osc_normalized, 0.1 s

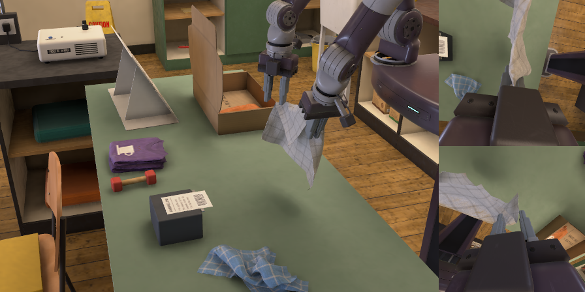R 451 -118 261, 4 0 -100, 75 -66 3, 33. L 422 70 244, 2 -40 -92, -100 0 -2, 6. Base. Camera 924 1137 815, -22 -86 -47, -97 25 -1

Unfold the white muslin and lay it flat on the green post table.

[-0.004, -0.015, -0.014, -0.002, 0.010, 0.101, 0.07, 0.002, 0.012, 0.044, 0.053, -0.015, -0.006, 0.97, 0.000, 0.000, 0.000]
